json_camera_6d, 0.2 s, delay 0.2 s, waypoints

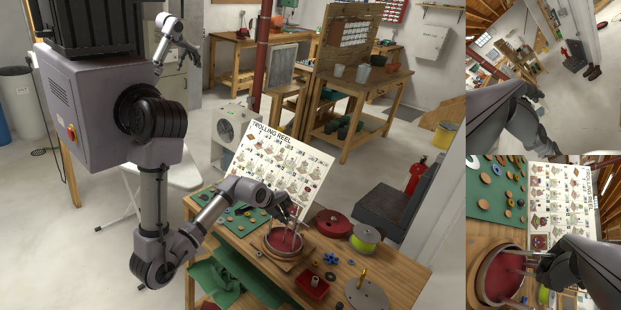R 173 216 1015, 57 77 27, 19 -45 87, 0, tips 15 41 124, 21 49 124, 5 54 126, -12 43 56, -28 40 51. L -208 -419 1445, -7 86 51, -73 30 -62, 96, tips 15 12 123, 26 -105 124, 5 -106 125, -16 -106 122, -40 -102 103. Base. Camera 805, 7 -86 -51
{"right": {"position": [0.173, 0.216, 1.015], "rotation": [-0.798, 0.448, 0.403, 0.188, -0.450, 0.873], "gripper": 0.000, "thumb": [0.015, 0.041, 0.124], "index": [0.021, 0.049, 0.124], "middle": [0.005, 0.054, 0.126], "ring": [-0.012, 0.043, 0.056], "little": [-0.028, 0.040, 0.051]}, "left": {"position": [-0.208, -0.419, 1.445], "rotation": [0.682, 0.414, -0.602, -0.728, 0.303, -0.615], "gripper": 0.096, "thumb": [0.015, 0.012, 0.123], "index": [0.026, -0.105, 0.124], "middle": [0.005, -0.106, 0.125], "ring": [-0.016, -0.106, 0.122], "little": [-0.040, -0.102, 0.103]}, "base": [0.000, 0.000, 0.000]}

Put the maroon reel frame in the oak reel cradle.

{"right": {"position": [0.172, 0.215, 1.015], "rotation": [-0.796, 0.450, 0.405, 0.189, -0.452, 0.872], "gripper": 0.003, "thumb": [0.015, 0.036, 0.124], "index": [0.021, 0.054, 0.125], "middle": [0.005, 0.059, 0.127], "ring": [-0.012, 0.043, 0.056], "little": [-0.027, 0.039, 0.052]}, "left": {"position": [-0.208, -0.419, 1.445], "rotation": [0.682, 0.414, -0.603, -0.728, 0.303, -0.615], "gripper": 0.096, "thumb": [0.015, 0.012, 0.123], "index": [0.026, -0.105, 0.124], "middle": [0.005, -0.106, 0.125], "ring": [-0.016, -0.106, 0.122], "little": [-0.040, -0.102, 0.103]}, "base": [0.000, 0.000, 0.000]}
